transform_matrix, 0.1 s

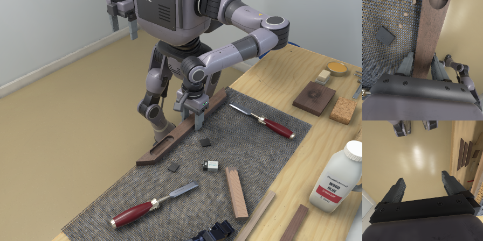R 340 23 185, 0 0 -100, 0 100 0, 94. L 427 420 18, 1 0 -100, -1 -100 0, 47. Camera 958 821 677, -55 -46 -70, -64 77 -1
right matrix: -1.000 -0.001 0.000 0.340 -0.001 1.000 0.000 0.023 0.000 0.000 -1.000 0.185; gripper: 0.094
left matrix: 1.000 -0.006 0.010 0.427 -0.006 -1.000 0.005 0.420 0.010 -0.005 -1.000 0.018; gripper: 0.047

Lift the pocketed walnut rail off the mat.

right matrix: -1.000 -0.001 0.000 0.340 -0.001 1.000 0.001 0.023 0.000 0.001 -1.000 0.185
left matrix: 1.000 -0.005 0.010 0.427 -0.005 -1.000 0.004 0.420 0.010 -0.004 -1.000 0.018; gripper: 0.000
